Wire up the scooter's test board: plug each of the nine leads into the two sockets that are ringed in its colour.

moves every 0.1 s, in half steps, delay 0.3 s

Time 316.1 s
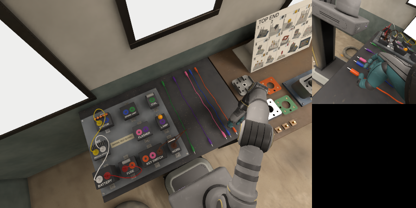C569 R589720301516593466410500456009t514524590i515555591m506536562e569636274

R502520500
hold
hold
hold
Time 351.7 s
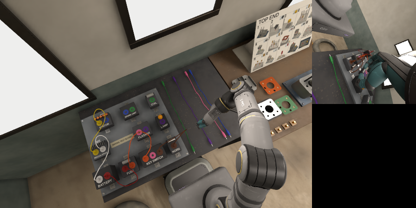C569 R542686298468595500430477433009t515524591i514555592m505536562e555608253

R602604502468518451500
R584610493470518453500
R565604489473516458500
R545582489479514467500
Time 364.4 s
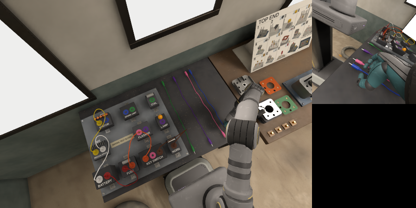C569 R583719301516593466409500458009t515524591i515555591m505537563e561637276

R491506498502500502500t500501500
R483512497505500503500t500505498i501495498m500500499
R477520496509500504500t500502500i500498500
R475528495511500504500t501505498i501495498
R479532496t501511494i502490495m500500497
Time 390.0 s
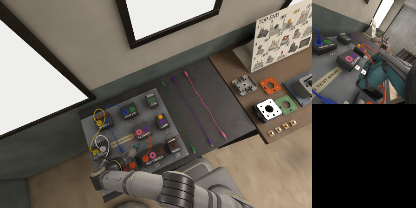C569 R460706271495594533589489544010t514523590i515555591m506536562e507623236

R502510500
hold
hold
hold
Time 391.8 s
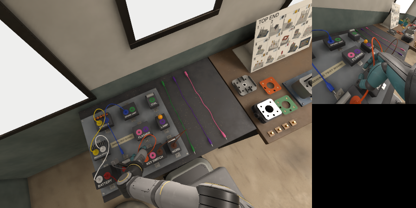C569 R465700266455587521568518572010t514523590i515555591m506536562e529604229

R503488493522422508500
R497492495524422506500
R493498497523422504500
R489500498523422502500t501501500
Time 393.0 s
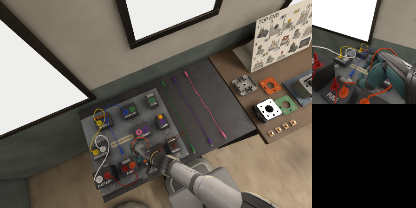C569 R462694263446581477447488584009t515524590i515555591m506536562e544599227

R459524518520420490500
R457532519518420488500
R457542521516420487500
R455552521513418485500
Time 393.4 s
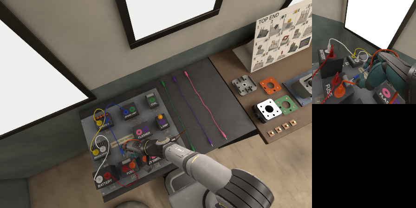C569 R457695264463587467415483550009t515524590i515555591m506536562e540602238

R456560523511418484500
R454566523509420482500t499500500
R458564525507426482500i500499500
R460560526505432483500
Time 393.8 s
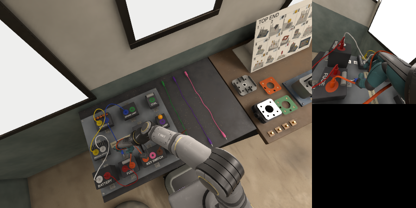C569 R450701267484592463401486507009t515524590i515555591m506536562e530612250

R465544527503446485500t496499500
R471530526502460487500t494499500
R474514525498474490500t491498501
Rt490498501
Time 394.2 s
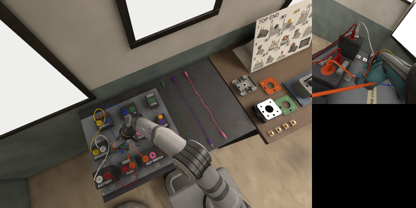C569 R444712269507593465406494466008t519525590i515555591m506536562e517630257

Rt488497501
R501508496495498497500t490497500i500501500
hold
Rt498499500
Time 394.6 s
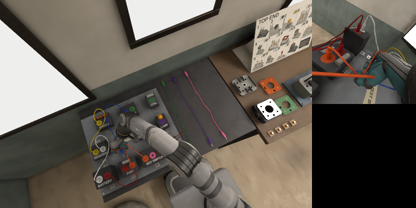C569 R442716271512595471411497454007t518525590i515554591m506536562e512638258

Rt501500500
Rt504501500
Rt506501500
R508494498
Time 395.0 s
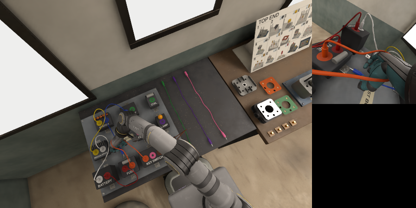C569 R442717271513594470411497454010t508523591i515555591m506536562e512637258

R514488497
R526480497
R534472497
R542466498
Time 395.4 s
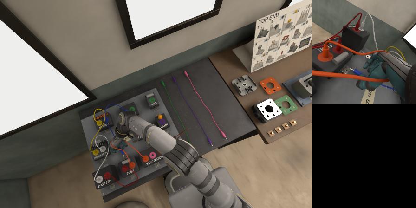C569 R442717271513594469411498454010t513523591i515555591m506536562e512637258

R548462497
R551458498
R553456500
R553454502
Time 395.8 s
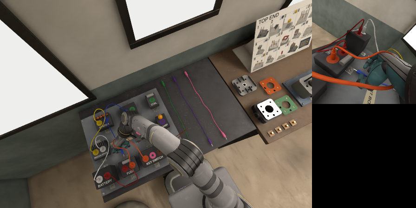C569 R447714270513594469411497454010t514523591i515555591m506536562e515631257

R553454502
R550452504
R544452506
R538450507
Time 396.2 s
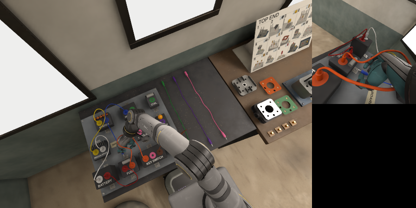C569 R455707270513594469411497454010t514523591i515555591m506536562e520623255

R534450508
R530452508
R528456509
R522464510
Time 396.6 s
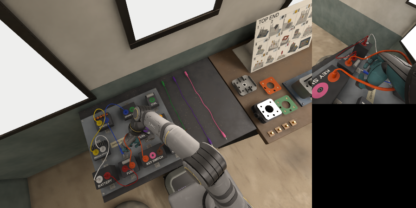C569 R462699271513594469411497454010t514523591i515555591m506536562e525617252

R516470511
R509474513
hold
R503480514t500496500
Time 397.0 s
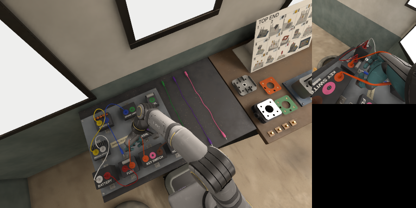C569 R466694270513594470411498454008t515525590i515555591m506536562e529613250

Rt499496500
Rt499495500
hold
Rt499495500
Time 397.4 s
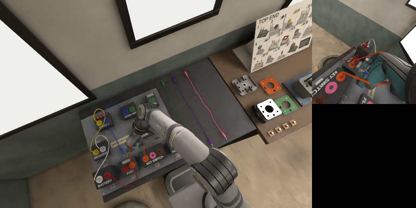C569 R467693270514594470411498454007t515526590i515555591m506536562e529612249

Rt499495500
hold
Rt499495501
Rt499495501
Rt499495501
R501488514498502502500
R501496514500502502500t499496499
R500510512509502502500t500496499
R500526510517502503500t500495499
R499540506529504504500e507488486
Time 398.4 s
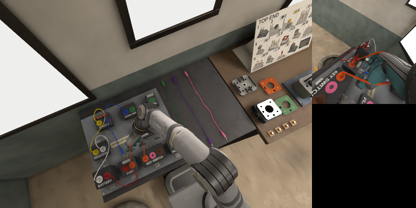C569 R467693270514595471411499454010t514523591i515555591m506536562e529612249

R498548502540508504500e512480477
R498546502550510504500t500498499
R499534504556510505500t500503500
R502522508558510507500t500505500
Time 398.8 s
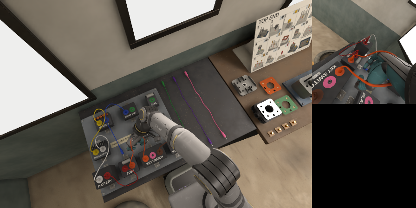C569 R467698272511598481410502456014t514519589i515555591m506536562e530611248

R502510512560510506500
R505504513560510506500t501503500
R505498515560510506500t501502501
R503494516560510506500
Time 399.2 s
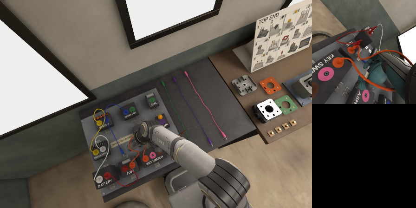C569 R467704274508599510408511463012t514522589i515555591m506536562e532607242

R503490518560510506500
R503488518558512507500
R503488516556510507500
R503490514546508507500
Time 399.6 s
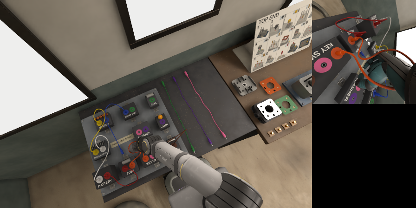C569 R467703277506591542405518473009t515524590i515555591m506536562e535602235

R502492512536506505500
R502494508523504504500
hold
hold
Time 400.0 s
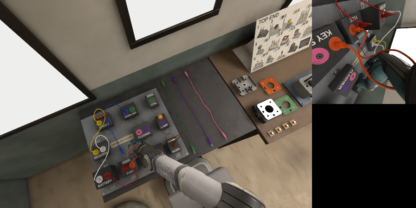C569 R467701280506575566403521484009t515524590i515555591m506536562e536601230

hold
hold
hold
hold
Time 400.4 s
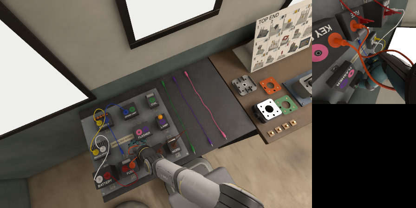C569 R467701281506570571403521487009t515524590i515555591m506536562e535601230

R502500500
R504498497
R505494493
R504492489
R504492487
R504494487
R504494489
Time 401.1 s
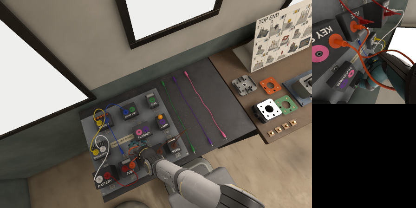C569 R468700280506570571403521487009t515524590i515555591m506536562e535601229

R504492489
R504492487
R504492487
R504492487
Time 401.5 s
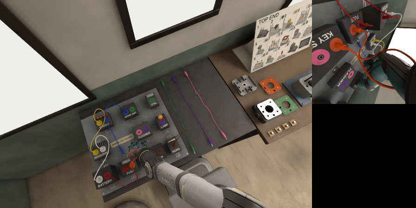C569 R468699278506570571403521487009t515524590i515555591m506536562e537600228

R504492489
R504492489
R504492489
R504492489
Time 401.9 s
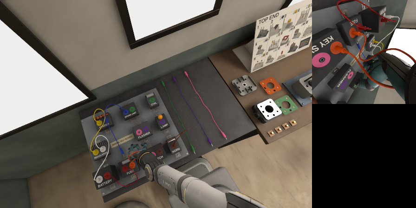C569 R469698276506570571403521487009t515524590i515555591m506536562e538600226

R504492487t499500500
R506492487
R506492487
R504494487t500499500
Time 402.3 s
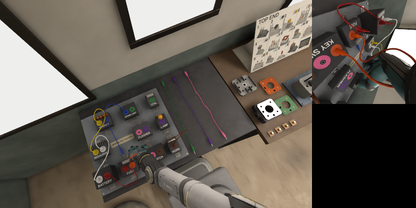C569 R469697274506570572403521487009t515524590i515555591m506536562e539599224

R504492489
R504492489
R504492489
R504494487t500499501
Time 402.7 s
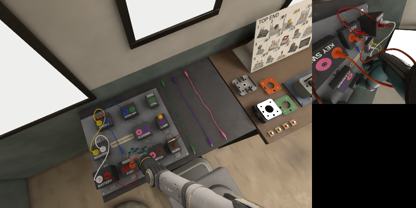C569 R470696271506570571403521487009t514524590i515555591m506536562e541598223

R504494487
R504492487
R504492487
R504492487
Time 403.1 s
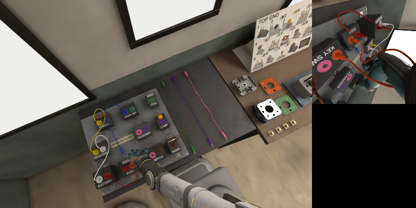C569 R470695269506570572403521487010t514523591i515555591m506536562e542598222

R504494487t500501499
R504494487
R506494489
R506494489
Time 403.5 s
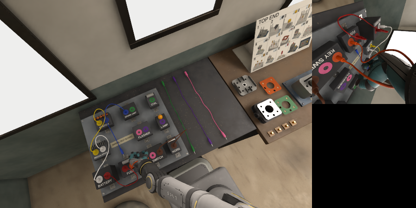C569 R470694267506570571403521487010t514523591i515555591m506536562e544597220

R506494487
R504492487
R504492487
R504494487
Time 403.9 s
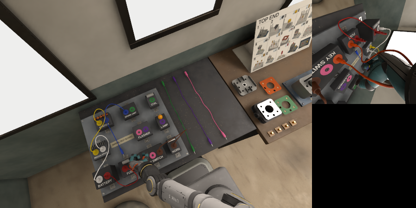C569 R471693265506570571403521487009t514524590i515555591m506536562e545597219

R504494487
R504494487
R504494487
R504494487
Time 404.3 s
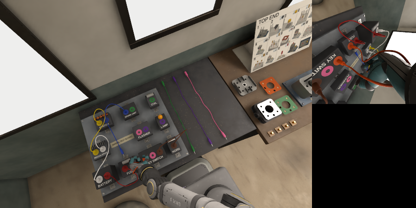C569 R471692262506570572403521487009t514524590i515555591m506536562e547597218

R506494489
R506494489
R506494489
R504494487t500500501
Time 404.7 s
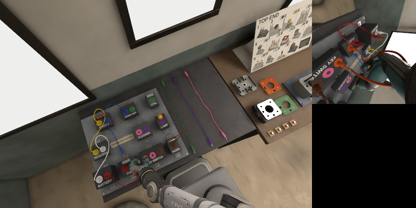C569 R472691260506570571403521487009t514524590i515555591m506536562e548597217

R504494487
R503494485
R503494485t500499500
R506494487
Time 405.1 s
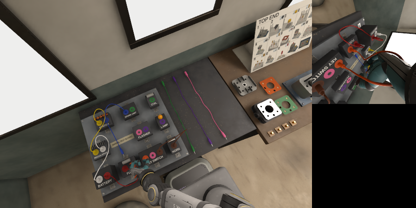C569 R472690258506570572403521487009t514524591i515555591m506536562e550596216

R506494487
R506492487
R500500502
R499500506t500498500
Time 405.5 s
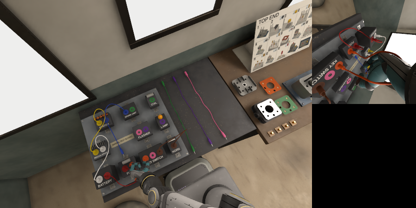C569 R473690256505570572403521487008t515525591i515555591m506536562e551596215

hold
hold
hold
hold
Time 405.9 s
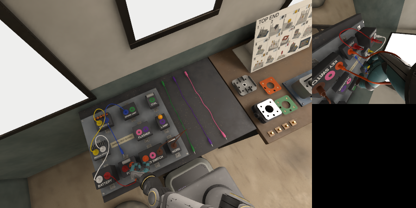C569 R473690255505570572403521487009t514524591i515555591m506536562e552596215

R498502502496500499500
R493508504489498498500
R485518507483496495500t500499499
R477526509474494493500
R479526506470494492500
